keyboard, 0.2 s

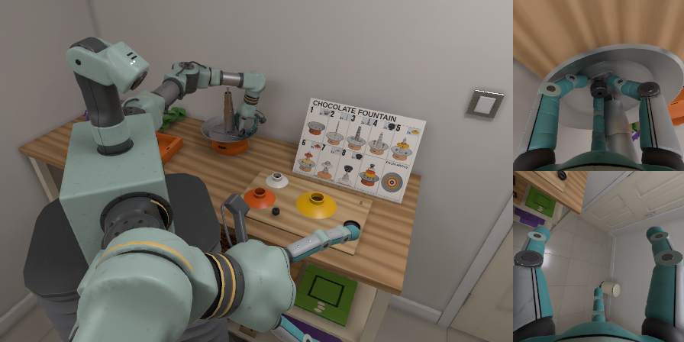R 73 374 269, 69 57 44, 70 -36 -62, 142, tips 0 -82 147, 71 41 147, -71 41 147. L -58 728 1283, -24 97 10, -30 2 -95, 33, tips 0 25 147, 22 -14 147, -20 -11 146. Camera 820, 0 59 81, 100 0 0

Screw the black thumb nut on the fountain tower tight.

L> x1 index -1 0 0
